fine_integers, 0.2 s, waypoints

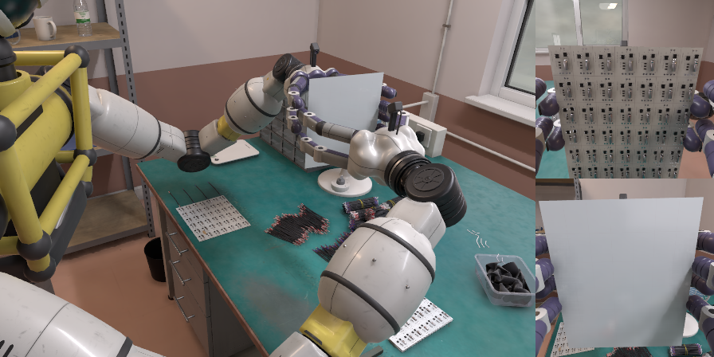R 753 111 470, -21 98 0, 98 21 0, 179, tips 29 -105 236, 29 100 235, -29 101 235, -29 -104 235. L 748 129 497, 21 -98 1, -98 -21 -1, 202, tips 29 117 235, 29 -117 234, -29 -117 234, -29 117 234. Camera 468 -819 854, 10 87 -49, 99 -10 1
75309,11096,46954,-10519,-12978,-10565,17934,2945,-10467,23599,2948,10027,23541,-2948,10062,23534,-2948,-10370,23475,74755,12873,49746,13518,-10981,13769,20170,2948,11686,23452,2948,-11687,23449,-2948,-11687,23449,-2948,11688,23449

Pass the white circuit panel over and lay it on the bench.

75310,11087,46936,-10520,-12972,-10568,16457,2947,-9900,23721,2948,8729,23762,-2948,8862,23734,-2948,-8767,23760,74821,12782,49669,13434,-10874,13806,18774,2948,10486,23452,2948,-10487,23449,-2948,-10487,23449,-2948,10488,23449
